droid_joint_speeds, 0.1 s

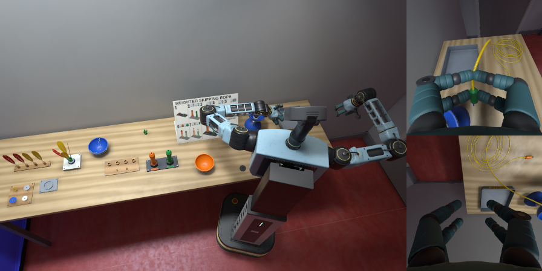R joints 99 75 -86 105 -87 86 97, 492 -346 322, 24 10 -97, -39 92 0, 42, tips 19 -29 131, 19 29 131, -19 29 131, -19 -29 131. L joints 59 48 -76 123 -125 41 -84, 456 -12 223, 38 -70 -61, -91 -39 -12, 0, tips 19 4 109, 19 -7 109, -19 -12 108, -19 11 108. Torso joints 767. Base. Camera -651 310 1541, 54 8 -84, 21 -98 4

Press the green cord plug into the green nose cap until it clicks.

[0.00, -0.01, 0.00, -0.01, 0.00, 0.00, 0.00, 0.63, 0.000, 0.000, 0.000, 0.000, 0.000, 0.000, 0.000, 0.000, 0.000, 0.000, 0.000, 0.000, -0.80, 0.86, 0.29, 0.18, -0.38, -1.65, 0.02, 1.00, 0.000, 0.000, 0.000, 0.000, 0.000, 0.000, 0.000, 0.000, 0.000, 0.000, 0.000, 0.000, 0.000, 0.000, 0.000, 0.00]
